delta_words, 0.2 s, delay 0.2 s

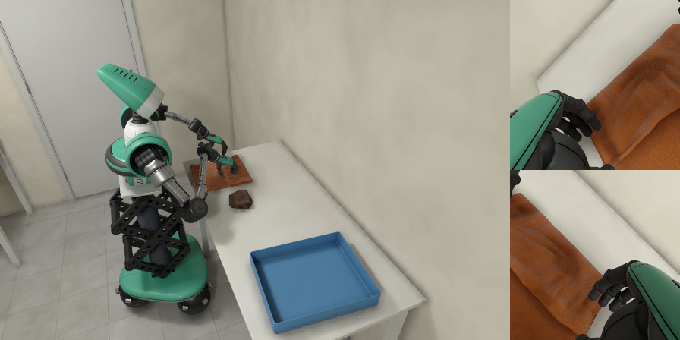R -182 1047 1489, 4 100 2, 86 -4 50, 43, tips 15 18 124, 21 76 126, 4 76 125, -13 77 122, -28 78 109. L -246 1047 1685, 3 100 0, -99 3 -17, 43, tips 15 -18 125, 21 -76 125, 4 -76 126, -12 -76 122, -27 -78 109. Base. Camera 1123, -2 57 82, 100 3 0

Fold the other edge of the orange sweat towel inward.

R right 0 close 1t500500500i500500500m500500500r500500500l500500500 L right 0 tipaway 0t500500500i500499500r499499501l500500500 B470500500
